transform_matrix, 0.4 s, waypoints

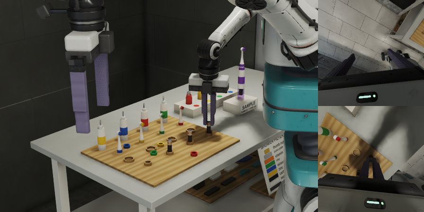R 306 -349 61, -1 -7 -100, -100 9 0, 13. L 471 422 392, 0 0 -100, 0 -100 0, 128. Base. Camera 178 1340 769, 16 -92 -36, -99 -17 -2
right matrix: -0.088 -0.996 -0.006 0.306 -0.994 0.089 -0.066 -0.349 0.066 0.001 -0.998 0.061; gripper: 0.013
left matrix: 1.000 0.001 0.000 0.471 0.001 -1.000 0.000 0.422 0.000 0.000 -1.000 0.392; gripper: 0.128
base: 0.000 0.000 0.000

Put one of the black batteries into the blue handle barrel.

right matrix: -0.089 -0.996 -0.006 0.305 -0.994 0.089 -0.066 -0.371 0.066 0.000 -0.998 0.107; gripper: 0.000
left matrix: 1.000 0.001 0.000 0.470 0.001 -1.000 0.000 0.422 0.000 0.000 -1.000 0.392
